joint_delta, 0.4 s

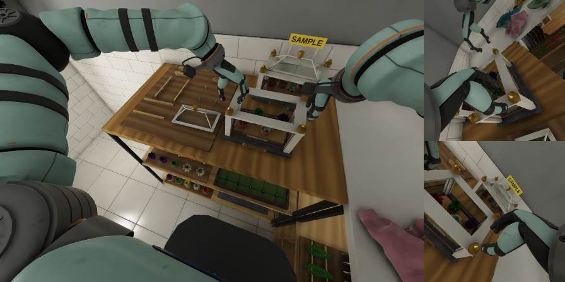R joints 84 54 -51 120 100 -121 117, 501 -107 203, 0 0 -100, 100 1 0, 35, tips 12 15 105, 18 63 105, 4 64 105. L joints 104 68 -87 101 138 -58 -17, 509 110 186, 0 0 -100, -20 98 0, 36, tips 13 -15 105, 20 -63 106, 5 -63 106. Torso joints 205. Base. Head 20 47. Camera 156 28 494, 50 23 -83, 34 -94 -6

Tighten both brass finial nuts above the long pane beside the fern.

R439488602446475592205501t500500500i500500500m500500500 L560507430533365588717501t500500500i500500500m500500500 T501 B500500500 E499500
